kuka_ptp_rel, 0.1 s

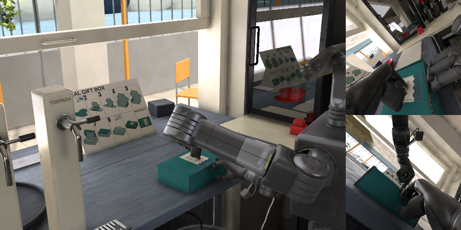R joints 33 25 -78 126 -57 -94 71, 424 -66 46, 82 -15 -55, 55 -1 83, 19, tips 15 30 125, 21 63 126, 4 64 125, -13 64 121, -27 66 110. L joints 111 16 -126 83 -12 21 116, 513 -72 85, 8 -27 -96, -23 93 -29, 0, tips 21 -44 80, 16 -53 126, 6 -43 75, -10 -40 66, -22 -38 60. Torso joints 380. Base. Camera -268 1144 729, 56 -77 -31, -81 -59 -2

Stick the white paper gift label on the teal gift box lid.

R: GRIP(18.8)
L: PTP_REL {A1 0.64, A2 0.49, A3 -0.36, A4 1.87, A5 0.00, A6 -1.13, A7 0.22}
L: SET_index({index_x 0.0, index_y 1.7, index_z -0.5})
